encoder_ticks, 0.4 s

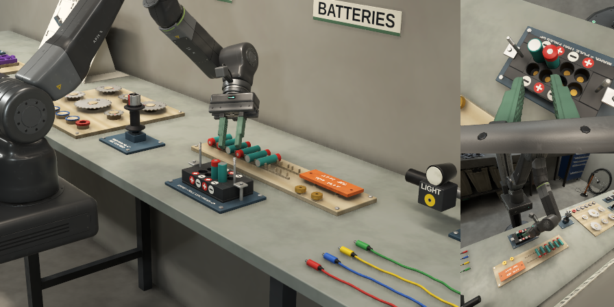R joints -4 54 79 -25 83 -15, 522 -123 111, -49 -46 -74, -54 83 -15, 30. Torso joints 503. Camera -532 -1463 693, 58 74 -34, 79 -62 1
2005,2661,2944,1760,2996,1876,30,503

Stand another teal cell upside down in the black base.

2054,2595,2966,1903,2719,1958,30,503
